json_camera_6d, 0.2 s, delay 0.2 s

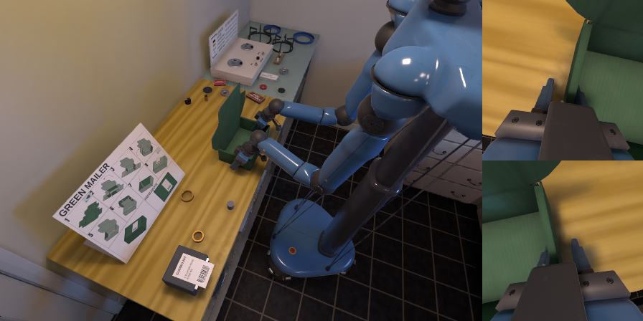R 78 -183 1388, -40 33 85, 43 -75 50, 35. L -32 18 1229, -47 49 73, 34 -67 66, 35. Base. Camera 1003, 3 -62 -79
{"right": {"position": [0.078, -0.183, 1.388], "rotation": [-0.806, -0.570, -0.159, 0.433, -0.752, 0.497], "gripper": 0.035}, "left": {"position": [-0.032, 0.018, 1.229], "rotation": [-0.816, -0.559, -0.150, 0.337, -0.669, 0.663], "gripper": 0.035}, "base": [0.000, 0.000, 0.000]}

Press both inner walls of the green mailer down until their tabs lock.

{"right": {"position": [0.077, -0.176, 1.406], "rotation": [-0.808, -0.567, -0.158, 0.439, -0.760, 0.479], "gripper": 0.034}, "left": {"position": [-0.035, 0.033, 1.239], "rotation": [-0.809, -0.567, -0.155, 0.333, -0.660, 0.674], "gripper": 0.034}, "base": [0.000, 0.000, 0.001]}
